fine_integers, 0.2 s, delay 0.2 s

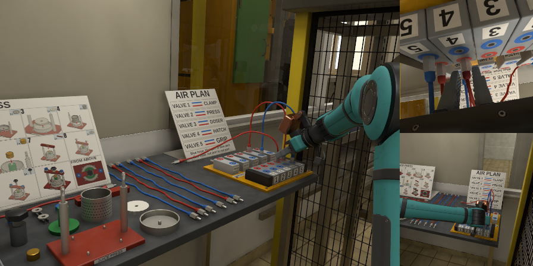R 574 -686 76, 78 -12 -61, 13 99 -3, 19. Base. Camera 99 385 402, 61 -76 -22, -78 -63 4
57419,-68612,7643,1324,22304,-1061,1867,0,0,0

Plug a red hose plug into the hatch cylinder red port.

56726,-63797,12777,-135,22668,-596,1867,-2,2,0
